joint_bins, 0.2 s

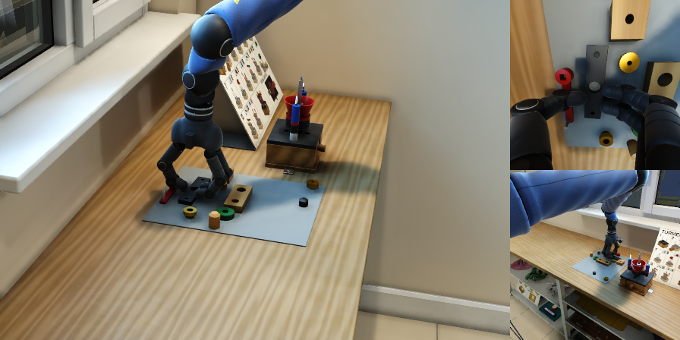R joints 99 7 -126 73 -57 16 -24, 898 23 13, 4 1 -100, -100 -6 -4, 22, tips 0 -25 159, 15 20 160, -15 20 160. Torso joints 642. Base. Camera 261 1483 814, 29 -86 -42, -94 -35 6

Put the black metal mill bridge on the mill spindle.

128 128 128 128 128 128 128 12 128 132 126 128 125 127 128 125 127 128 128 128 128
